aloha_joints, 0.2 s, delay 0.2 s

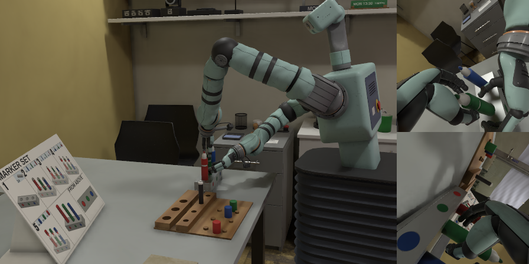R joints 67 28 -83 92 -19 -29 22, 527 110 66, 90 28 -34, -30 95 0, 44, tips 13 11 104, 20 67 106, 5 68 105. L joints 126 46 -142 105 -34 -3 158, 532 110 124, 0 0 -100, -64 76 0, 38, tips 13 -14 105, 20 -65 105, 5 -65 105. Torso joints 196. Base. Camera -231 1541 610, 48 -85 -24, -88 -48 -3
[2.201, 0.800, -2.481, 1.831, -0.598, -0.055, 2.763, 0.47, 0.013, -0.014, 0.105, 0.020, -0.065, 0.105, 0.005, -0.065, 0.105, 1.161, 0.483, -1.447, 1.614, -0.323, -0.508, 0.384, 0.55, 0.013, 0.011, 0.104, 0.020, 0.067, 0.106, 0.005, 0.068, 0.105, 0.196, 0.000, 0.000, 0.000]

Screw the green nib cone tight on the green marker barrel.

[2.199, 0.802, -2.479, 1.836, -0.493, -0.063, 2.659, 0.47, 0.013, -0.014, 0.105, 0.020, -0.065, 0.105, 0.005, -0.065, 0.105, 1.167, 0.486, -1.449, 1.622, -0.315, -0.515, 0.382, 0.55, 0.013, 0.011, 0.104, 0.020, 0.067, 0.106, 0.005, 0.069, 0.105, 0.194, 0.000, 0.000, 0.000]
